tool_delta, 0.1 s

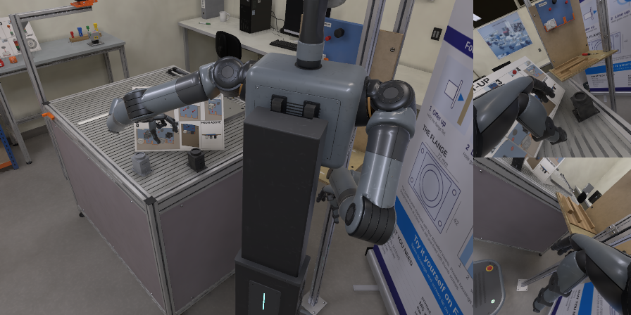R 341 912 973, 1 100 -1, -26 1 96, 96, tips 17 -13 122, 29 106 123, 6 107 125, -18 107 121. L -296 798 1305, 37 93 -3, -72 26 -64, 70, tips 16 -3 124, 28 -90 125, 6 -90 125, -13 -40 66. Base. Camera 1854, 0 57 82, 100 0 0

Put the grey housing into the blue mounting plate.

R500500500 L484550490488495490499t500500500i500500500m500500500r500500500 B500500500
